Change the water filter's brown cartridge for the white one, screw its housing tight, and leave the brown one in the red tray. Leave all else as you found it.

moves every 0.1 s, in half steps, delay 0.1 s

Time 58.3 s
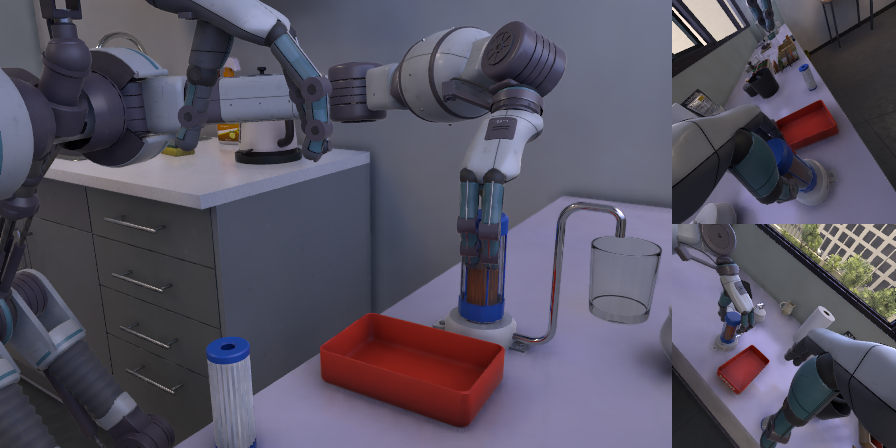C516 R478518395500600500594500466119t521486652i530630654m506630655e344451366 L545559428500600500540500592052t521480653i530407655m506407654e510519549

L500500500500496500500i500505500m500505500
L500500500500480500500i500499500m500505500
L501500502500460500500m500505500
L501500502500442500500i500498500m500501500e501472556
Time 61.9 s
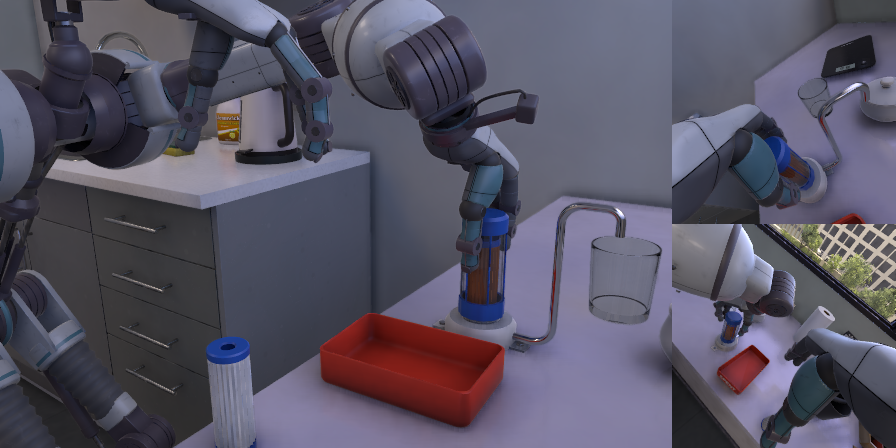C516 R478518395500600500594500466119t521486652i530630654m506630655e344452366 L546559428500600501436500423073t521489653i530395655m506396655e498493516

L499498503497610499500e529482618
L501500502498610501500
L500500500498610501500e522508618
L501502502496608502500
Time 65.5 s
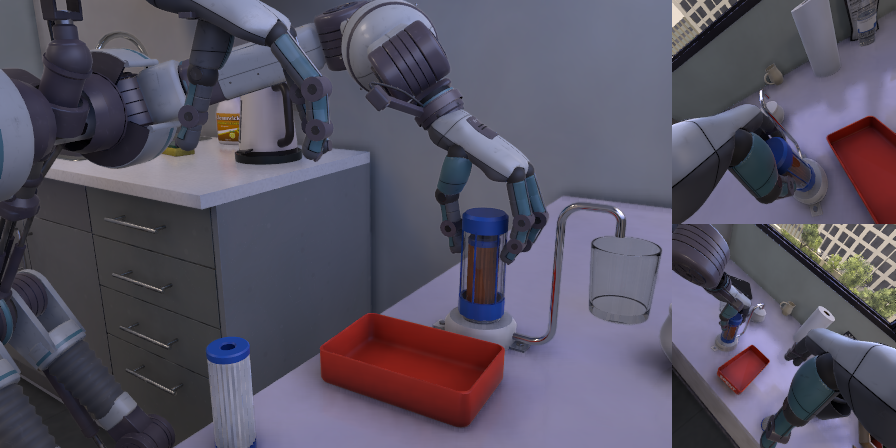C516 R478518395500600500594500466119t521486652i530630654m506630655e344451366 L546558429499600499408500540044t519476653i531410654m505412654e506490554

L498498494503390501500
L498500494504390500500t507463489m501513496e473500375
L498500496504390500500e470512374
L498500496504388500500
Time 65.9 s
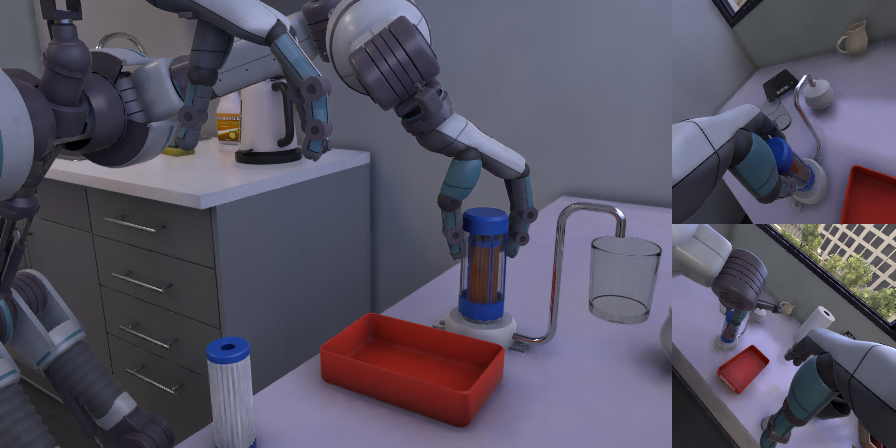C516 R478518396500600499594500466119t521486652i530630654m506630655e344451366 L546558429500600499407499464044t519476653i531410654m506412654e502487532

L498500496503388501500
L500500496503398501500t504479496i499514497m500507498
L500502496503418501500t500498500i500501500m500501500e464524411
L498502496501446502500t500501500i500499500m500499500e467496436
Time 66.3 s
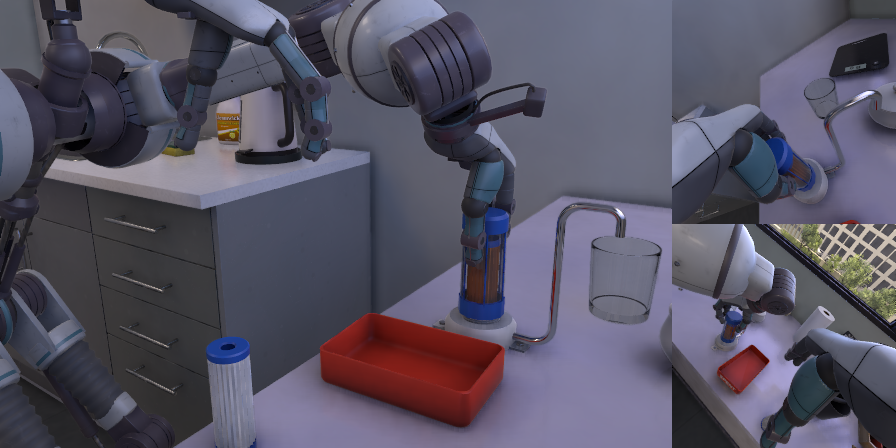C516 R478518395500600499594500466119t521486652i530630654m506630655e344451366 L545558429501600499458500409045t519476653i531410654m506412654e496495510

L498500496501474502500
Lt501500500
Lt501501500i500500499m500500499
L499502498500500500500t501505500i500497500m500497500
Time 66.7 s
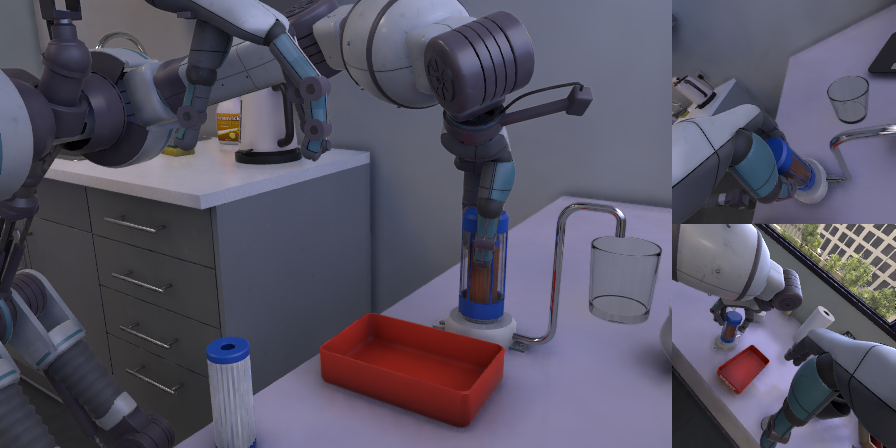C516 R478518395500600500594500466119t521486652i530630654m506630655e344451366 L545558428500600500482500402049t519478653i531407655m506409654e492494502

Lt502508500i500492500m500491500
Lt502508500i499488500m500487500
Lt501507500i499490500
Lt501504500i499495500
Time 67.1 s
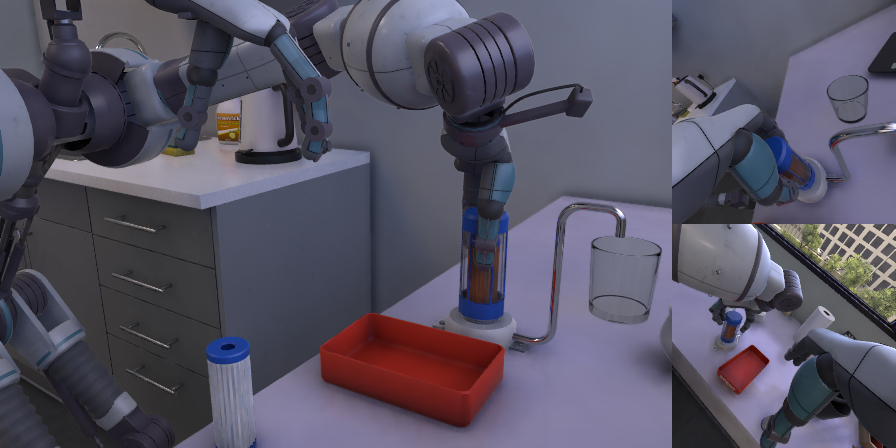C516 R478518395500600500594500466119t521486652i530630654m506630655e344451366 L545558428500600500482500402065t521485653i531399654m505400654e492495502

L501500502500502500500i500500501
L500500500500522500500i500501500e511496521
L500500500500546500500e525502546
L500498500500574500500t500499500e536498572
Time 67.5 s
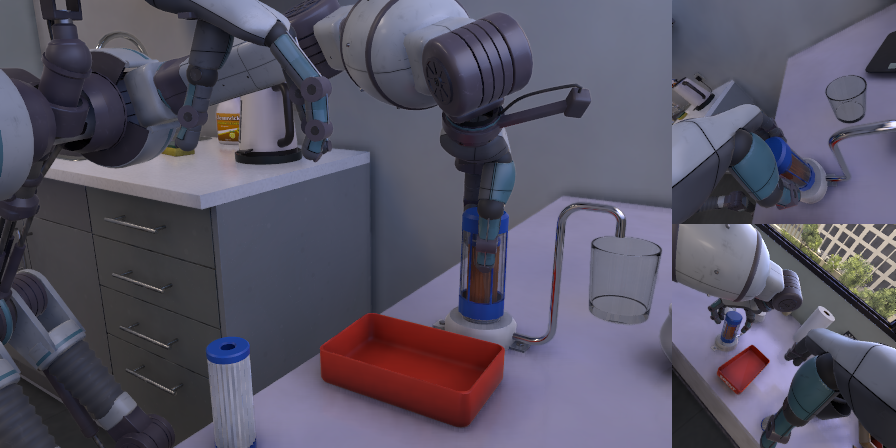C516 R478518395500600500594500466119t521486652i530630654m506630655e344451366 L545558428500600500476500403073t521489653i530395655m505395654e493494504

L501500502498596501500
L500494500498608501500e533464607
L496498502498610501500
L496496502497610499500e527478621
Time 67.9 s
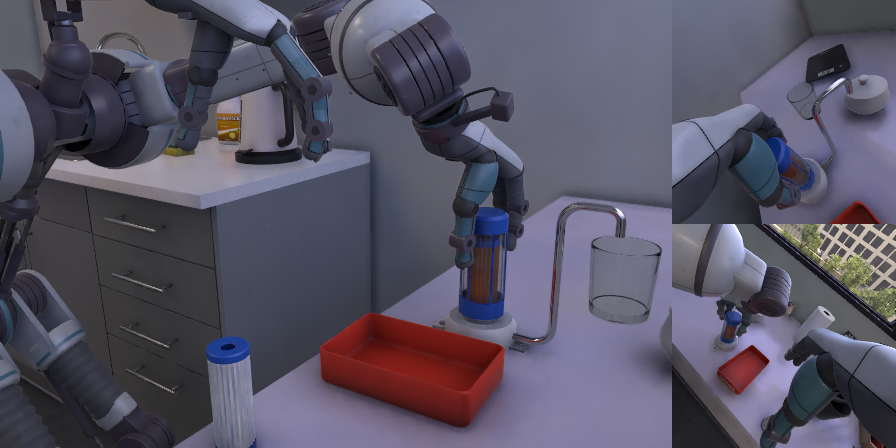C516 R478518395500600500594500466119t521486652i530630654m506630655e344451366 L546558428500600501417500444072t521488653i530395654m505395654e501490526

L499500503497612499500
L501498502498612501500e523506620
L501498502496608502500
L501498502496600502500e517530595
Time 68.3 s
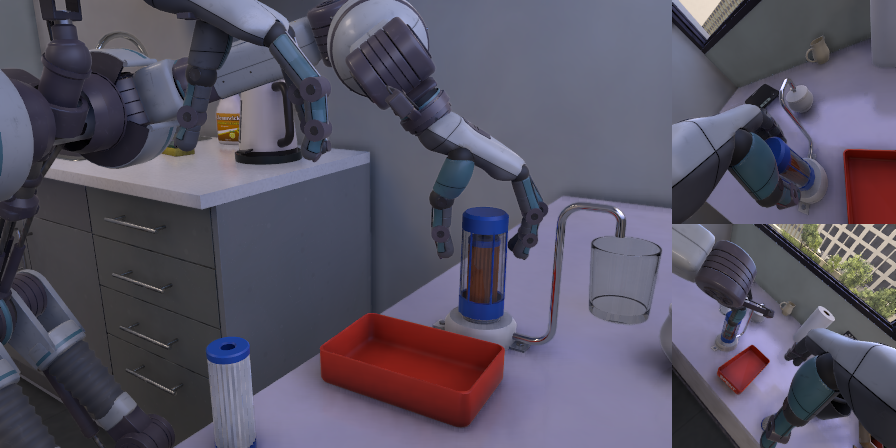C516 R478518395500600500594500466119t521486652i530630654m506630655e344452366 L545558428500600502401500510072t521488653i530395654m505395654e505490544

L501500502496592502500
L502498499496584502500
L504500500496578502500e511548543
L504500500496574502500
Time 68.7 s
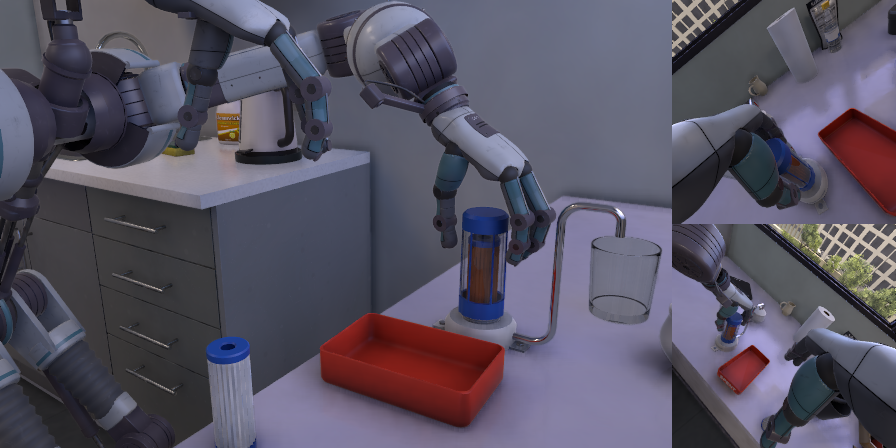C516 R478518395500600500594500466119t521486652i530630654m506630655e344451366 L545558428501600502429499570072t521488653i530395654m505395654e508497560

L504500500496570502500
L502502499499568503500
L502500499499570503500t500499500i500501500m500501500e508556482
L501500497499574503500t500495500i500505500m500504500
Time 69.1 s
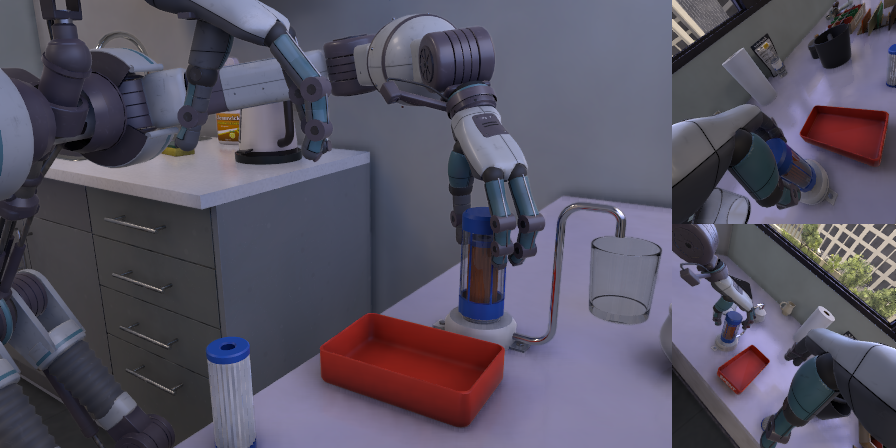C516 R478518396500600500594500466119t521486652i530630654m506630655e344451366 L545558428501600501479499598072t521488653i530395654m505395654e510510562

L502502499499576503500m500505500
L502502499501570502500t500495500i500505500m500505500e500536442
L501502497501556502500t500496500i500505500m500505500
L499500498501534502500t500496500i500505500m500505500
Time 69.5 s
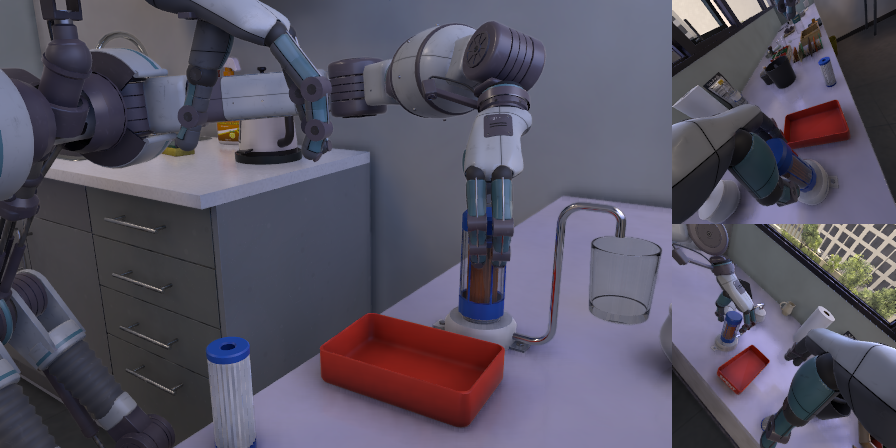C516 R478518395500600500594500466119t521486652i530630654m506630655e344451366 L545558429501600500525500597063t522484653i530401654m506400654e511518554

L497500499501514502500t500496500i500505500m500505500
Lt500496500i500505500m500505500
Lt500496500i500504500m500504500
Lt500501500i500504500m500504500
